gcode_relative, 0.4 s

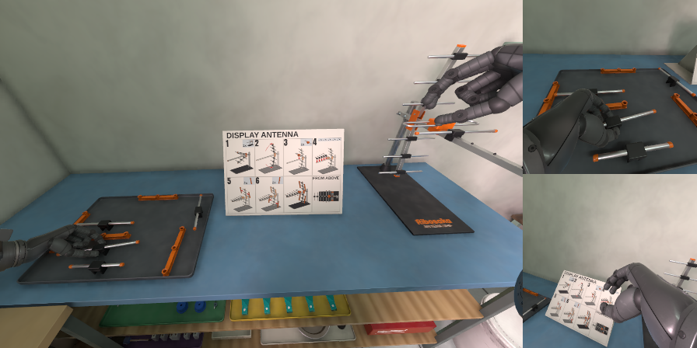R 488 -221 423, 26 64 -72, 86 18 47, 24, tips 15 28 124, 24 66 125, 6 66 125, -10 40 66, -22 39 59. L 386 546 34, 21 -61 -77, -95 -32 0, 10, tips 15 -30 125, 15 -66 125, 6 -44 74, -10 -41 66, -22 -39 59. Base. Head 9 29. Camera 143 15 516, 80 13 -58, 15 -99 -2

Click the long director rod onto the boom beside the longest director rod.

T2 G91 G1 X0.4 Y0.1 Z2.4 A0.0 B0.0 C0.0 S0.0
T2 M100 (thumb) 1.2 -10.5 -3.7
T2 M100 (index) 1.8 7.3 -2.7
T2 M100 (middle) 0.1 0.2 -2.6
T2 M100 (ring) 0.0 0.1 -2.9
T2 M100 (little) 0.9 0.0 -3.0
